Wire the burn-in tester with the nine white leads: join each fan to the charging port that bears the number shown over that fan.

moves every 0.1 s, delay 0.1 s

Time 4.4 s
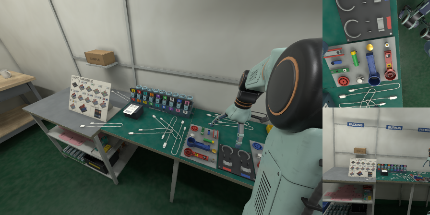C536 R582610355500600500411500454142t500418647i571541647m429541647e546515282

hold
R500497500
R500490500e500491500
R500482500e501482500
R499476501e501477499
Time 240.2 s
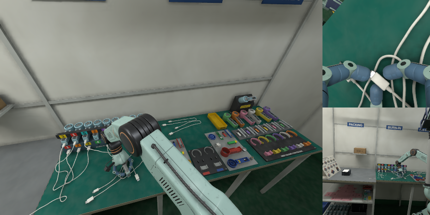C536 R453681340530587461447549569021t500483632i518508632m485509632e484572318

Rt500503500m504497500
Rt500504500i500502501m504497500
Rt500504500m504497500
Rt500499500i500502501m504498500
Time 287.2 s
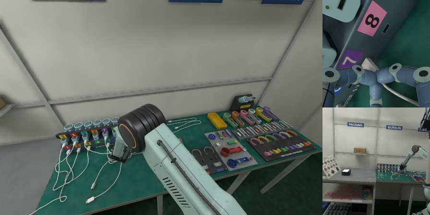C536 R442676388484566574517575436001t500492631i508504632m492504632e487560313

R500500498508500502500m495503501
R500500496509500502500t500493500i507504500m493504500
R501499495508500502500t500494500i505503500m495503500
R502498493506500501500
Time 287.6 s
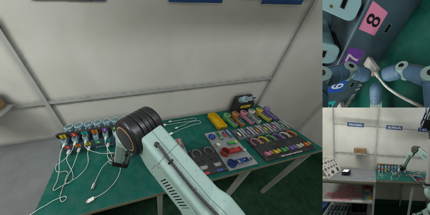C536 R442676387482556581515583446019t500483632i515509633m485508632e485562312

R502496491504500501500
R502495490
R502494490501500500500
R503495492
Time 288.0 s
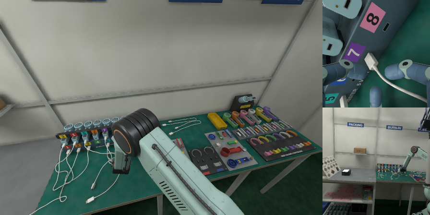C536 R442674383481551584513586451028t500478632i519511633m481511632e483562311

hold
hold
hold
R500494495500499500500
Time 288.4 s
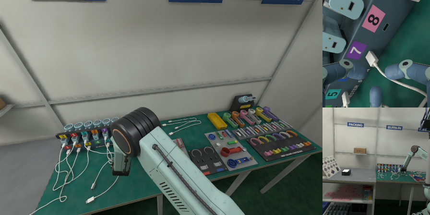C536 R443673381481551584514586451028t500478632i519511633m481511632e483560310

R500487489499498499500
R498484483496494495500
R495486477493490490500
R491490474491484486500
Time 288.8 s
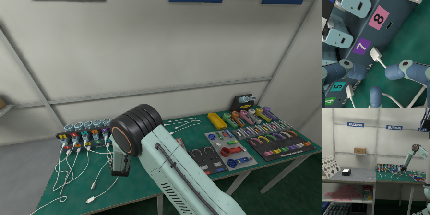C536 R443668377479553582519584450028t500478632i519511633m481511632e485555307

R488496472489478484500
R487499470488474483500
R486500468488471483500
R486499466489468484500
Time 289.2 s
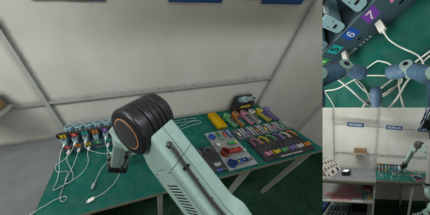C536 R438666364471570565552569449028t500478632i519511633m481511632e491545302

R488497465490467486500
R489497464490466488500
R489497463490466491500
R489497463490464494500
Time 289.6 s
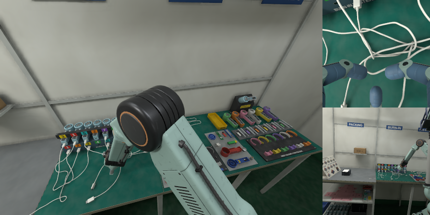C536 R432666348462585536584548474028t500478633i519511633m481511632e495539299

R489496462490462496500
R489494463490461500500
R490493464490463502500
R491495469491468504500
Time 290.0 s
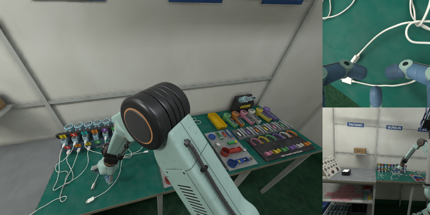C536 R427664330457590501589542517028t500478633i519511633m481511632e497537299

R492499474492474505500
R492505481494482504500
R492508488497490503500
R495507494498496502500
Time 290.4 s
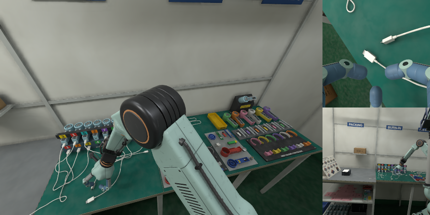C536 R423663318456586475574551544028t500478633i519511633m481511632e495540302

hold
hold
hold
R499505497t500503499i497498499m503499499
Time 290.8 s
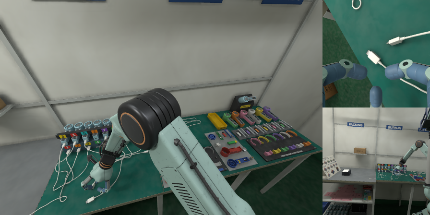C536 R422664316455585471571553546028t500478633i519511633m481511632e494542302

R498510495t500510495i488493492m512493493
R496515493500501500500t500504499i495497498m504498498
R494518492500502500500t500510495i487493492m513493492
R493523490t500499501i500500501m500500501
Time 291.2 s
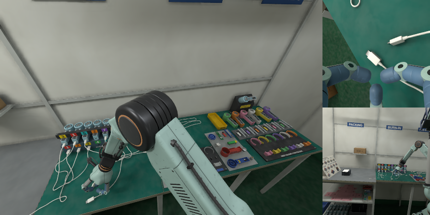C536 R421668315455585472572553545013t500484630i512507628m488507629e492544303

R492525490500502500500t500505497i492496496m508495496
R494523491t500494504i508505506m493504506
R496519495
R497514497t500495504
